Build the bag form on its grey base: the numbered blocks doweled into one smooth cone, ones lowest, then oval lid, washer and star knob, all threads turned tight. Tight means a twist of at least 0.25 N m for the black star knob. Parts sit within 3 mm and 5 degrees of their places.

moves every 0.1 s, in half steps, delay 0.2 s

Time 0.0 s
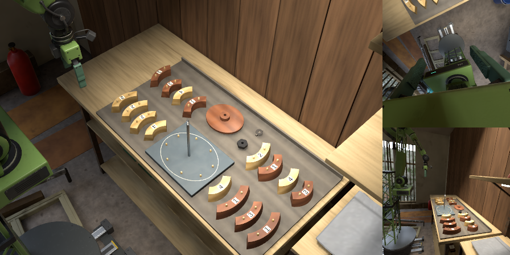C550 R400732501500600500557500418104e339579460

hold
R500504500
R500516500e500516500
R500532500e498534498
R500544500e500544500
R500552500e507544505
R500550500e507544505
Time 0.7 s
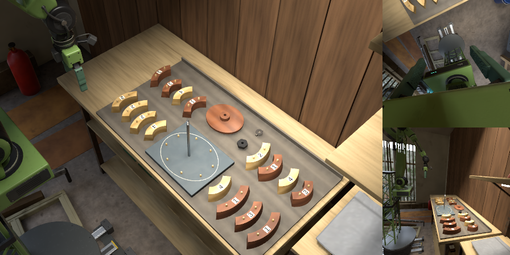C550 R400737501500600500557500418104e339583460

R500542500e502542500
R500540500e500540500
R500540500e500542500
R500540500e498542500
R500540500e498542500
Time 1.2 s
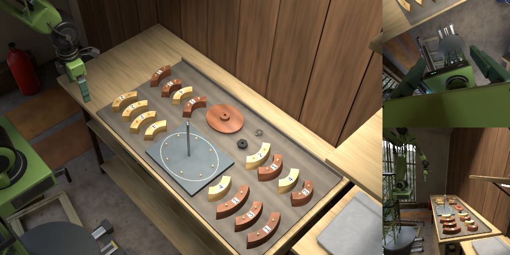C550 R400750501500600500557500418104e341594461

R500538500e496542497
R500530500e489540492
R500516500e489526492
hold
hold
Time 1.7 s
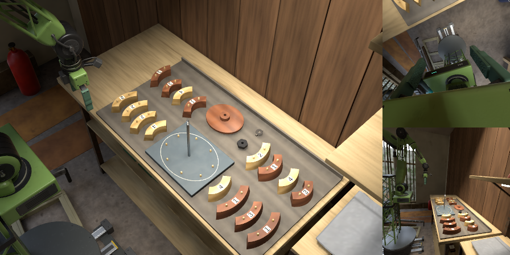C550 R400759501500600500557500418104e340606460

hold
hold
hold
B496500497
B487500490
B475500480
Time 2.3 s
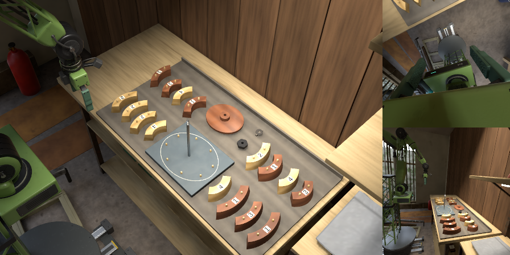C550 R400759501500600500557500418104e339607460

B464500471
B455499463
B448497457
B442496452
B440494450
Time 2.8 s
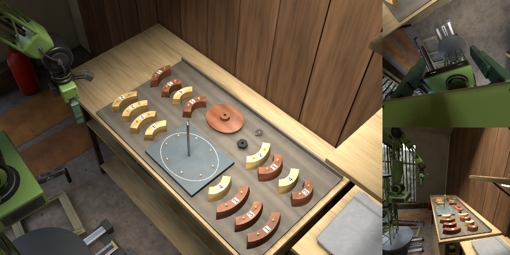C550 R393759484500600500550500413104e329607449

B440490449
B443489451
B448489454
B455488460
B463488466
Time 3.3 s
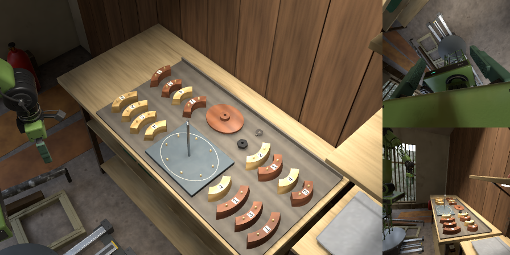C550 R375759443500600500531500405104e303607419

B472490474
B482494483
hold
hold
hold
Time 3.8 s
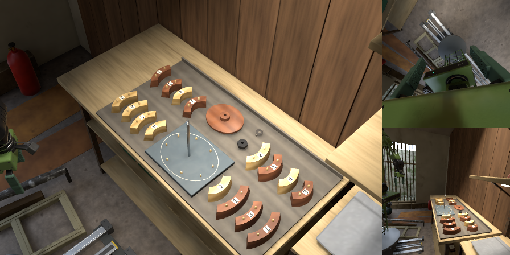C550 R365759423500600500522500402104e294607408

hold
hold
hold
R506502499500500500460
R514504499500498500460
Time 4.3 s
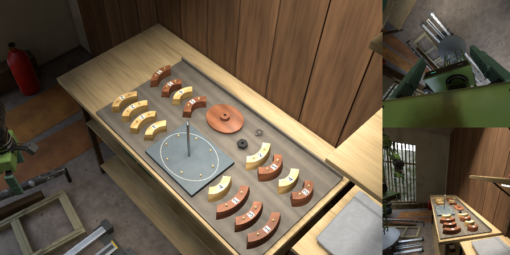C550 R365759423500600500522500402104e294607408

R538512497500496500460
R563520496500496500467
R593530493500494500500
R613536492500492500500
R625540491500490500500
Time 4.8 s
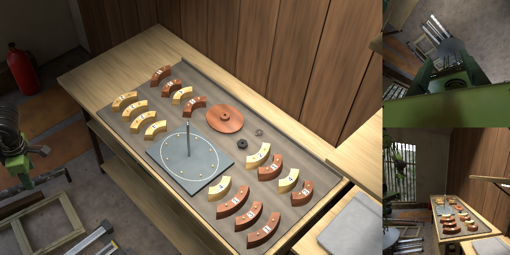C550 R376763422499600500524500403057e303608410

R629542490500490498500
R629540490500490498500
R631540490500492498500
R631542490500492498500
R631542490500490498500
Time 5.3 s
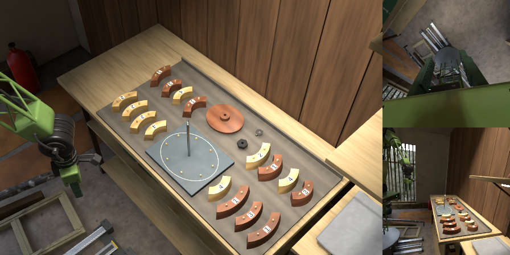C550 R409773420499600500533500405058e339616412

R629540490500490498500
R629540490500490498500
R629540490500490498500
R631540490500490498500
R631540490501490498500
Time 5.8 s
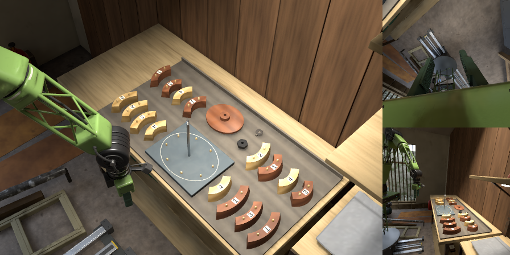C550 R444784418499600500541500409058e369629413

R631542490501490498500
R631542490500490498500
R632540492500490498500
R632540492500490498500
R631540490500490498500
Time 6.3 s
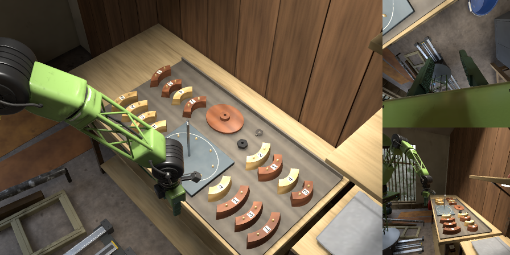C550 R479795415499600500549500413058e396648411

R632540492500490498500
R629540490500492498500
R631540490500492498500
R631540490501490498500
R627540491501490498500
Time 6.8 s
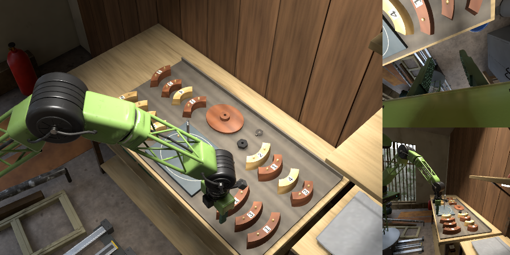C550 R514806413499600500556500417058e419672410

R621540492500490498500
R612538494500492498500
R595536494500494498500
R567530495500494498500
R539524499
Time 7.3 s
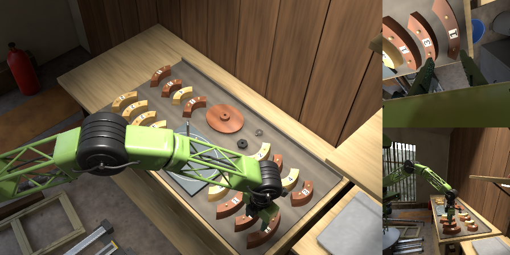C550 R546817411499600500563501422058e439704409

R519512502
R508506500
hold
hold
hold
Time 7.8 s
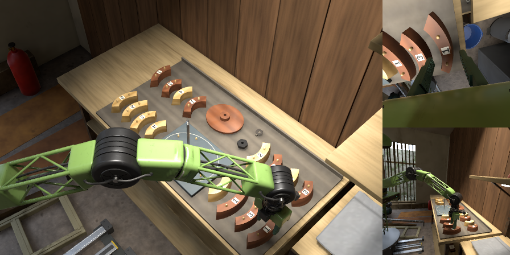C550 R554822411499600500565500424058e445719409

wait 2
R500520502
R503540503500498498500
R503558503
R500558502502498500500
R502548500
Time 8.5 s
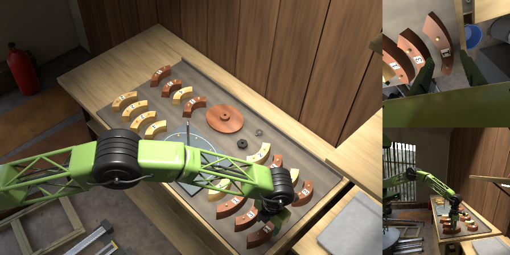C550 R554826411500600500565500424058e446721409

R502534500
R500514500
hold
R500500500
hold
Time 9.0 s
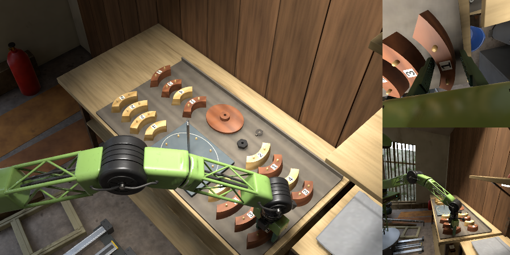C550 R554837411500600501566500425058e448727409

hold
hold
hold
R500500502
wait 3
R500500500500500500462
hold
hold
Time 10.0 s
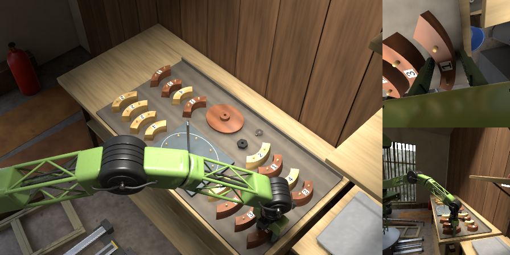C550 R554837411500600501566500425058e448727409

hold
hold
hold
hold
hold
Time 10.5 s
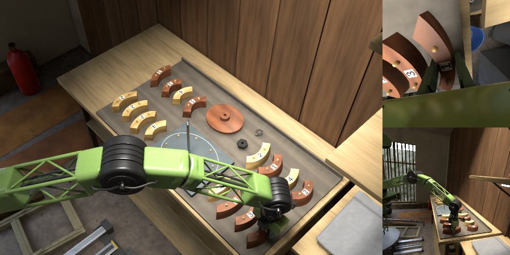C550 R554837411500600500566500425034e448727409

R500498500
R500494500
R498482500500502500500
R495464503
R485448514500508500500
R470434528500518500500
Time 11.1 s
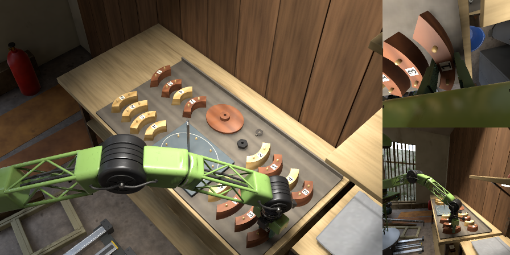C550 R554834411500600500565500424033e448726409

R449436545500530500500
R426446562500540500500
R413468576500548502500
R403482586500554502500
R399494587500556502500
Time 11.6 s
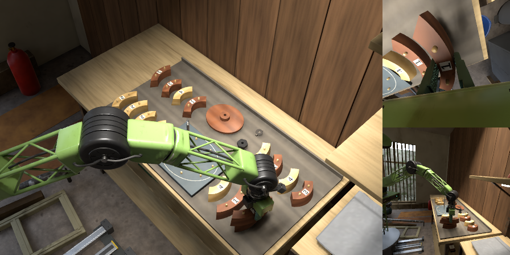C550 R541820423501600500544500410033e439705415

R398496590500556502500
R398498590500558502500
R398500590500558502500
R398500590500558502500
R400500589500558502500
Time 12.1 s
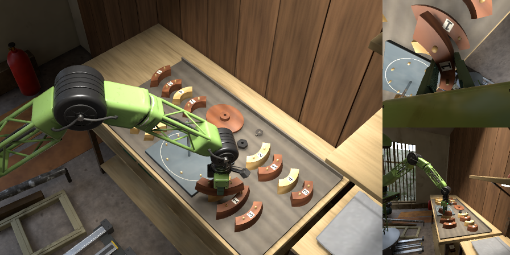C550 R510819449501600500487500401033e423681432

R400504589500558502500
R400508589500556500500
R408514581500552500500
R420522570502546501500
R441528553502534501500
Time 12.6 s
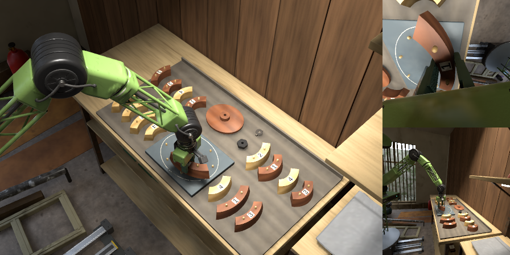C550 R486820470501600500442500418033e413671445

R463528533500522500500
R481520517500512500500
R493514506
hold
hold
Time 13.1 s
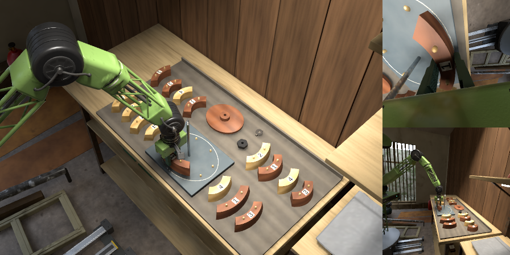C550 R474826480500600500425500434033e409671455

hold
R500500500
R502502500
R502504500
R504508499500498500500
R502510500
R502512500
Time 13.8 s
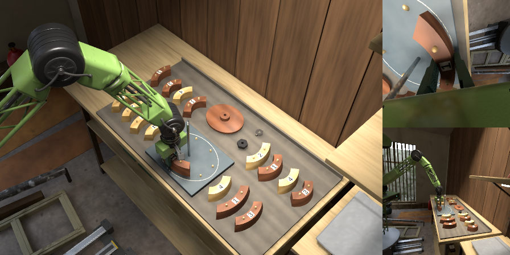C550 R474827480500600500425500434033e409671455

R500510500
R500510500
R500510500
R500510502
R500510500
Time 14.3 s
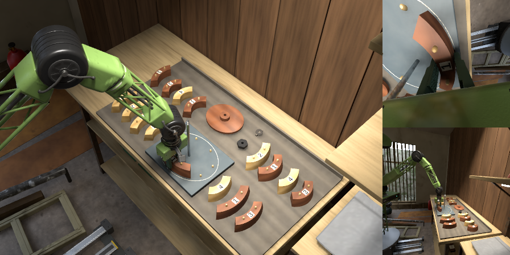C550 R474830480500600500425500433033e411673455

R500510500
R500512500
hold
R500500500
R500500502
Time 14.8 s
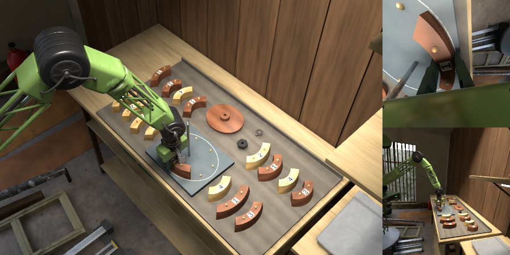C550 R474832480500600500425500433033e412675456

hold
hold
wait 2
R500500502500500500525
hold
hold
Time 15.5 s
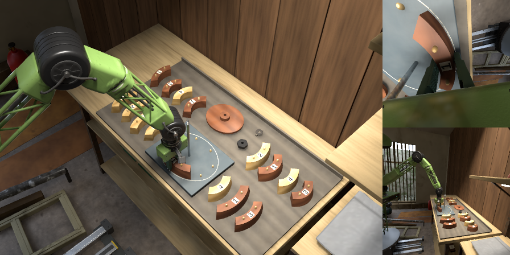C550 R474832480500600500425500433033e412675456

hold
hold
hold
R500498500
R500496500
R501488498
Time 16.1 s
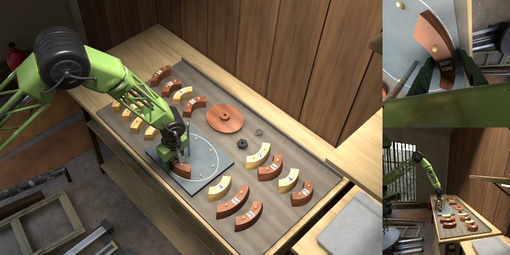C550 R474832480500600500425500433058e412675456

R503470493500504500500
R505452485500510500500
R511440467500522500500
R522442444500536500500
R536454418500552500500
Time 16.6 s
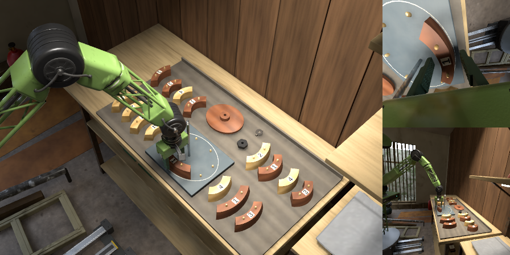C550 R475824478500600500422500438058e409671454

R551472400500566500500
R566492396500574500500
R580502401500578500500
R595506416500578500500
R609508431500578500500
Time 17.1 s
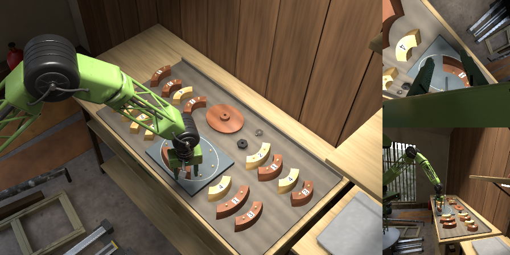C550 R489816454500600500401500490058e411667438

R618508452500578500500
R619512466500574500500
R608518479500566498500
R588526490500554498500
R559530498500534498500
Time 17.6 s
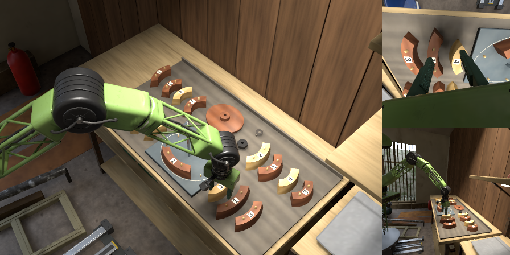C550 R519818440499600500418499558058e426684427

R533530500500518498500
R513520501500508498500
R504512501
hold
hold
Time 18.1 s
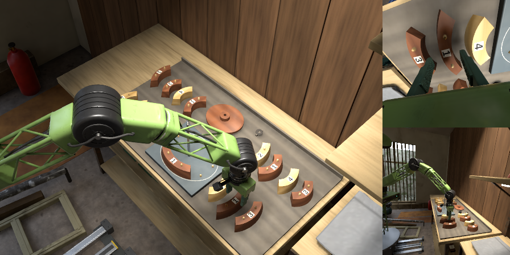C550 R530825439500600500434500575058e434697426

hold
R498514499
R498532499
R500544498
R500546498
R500536498
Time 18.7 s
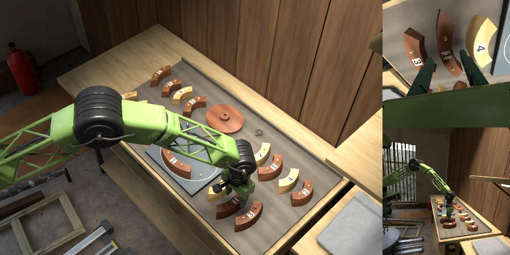C550 R530828439500600500434500575058e435699426

R498524500
R498512500
hold
hold
hold
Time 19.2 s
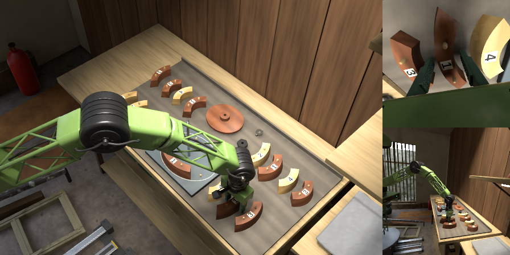C550 R530837439500600500434500575058e438704426

R500500500500500500461
hold
hold
hold
hold
hold
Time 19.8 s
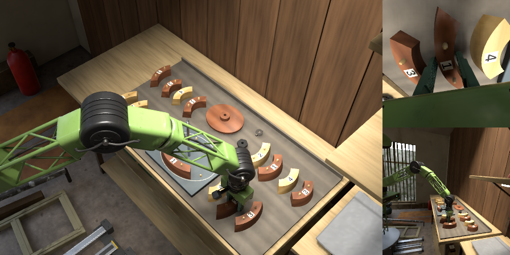C550 R530837439500600500434500575036e438704426

hold
hold
R500498500
R500494500
R500480502
R499458506500496500500
